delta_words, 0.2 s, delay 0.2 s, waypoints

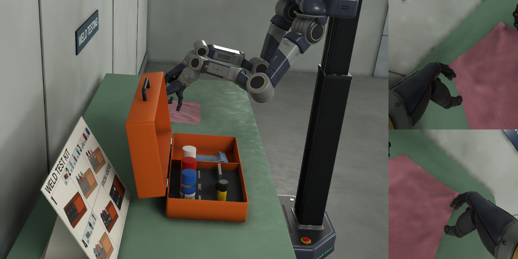R -43 778 2230, 0 100 0, -100 0 5, 53, tips 15 13 125, 24 81 126, 6 81 125, -10 40 66, -22 39 59. L -51 778 2003, 0 100 0, 100 0 -5, 52, tips 15 -13 124, 23 -80 125, 7 -80 126, -10 -40 66, -21 -39 60. Base. Camera 837, 3 40 92, 100 -7 0

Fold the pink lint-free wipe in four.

R down 30 near 5 tipleft 1 close 1t500500500i500500500m500501500r500500500l500500500 L down 30 tipleft 1t500500501i501500500m499499500r500500500l500500498 B500500500
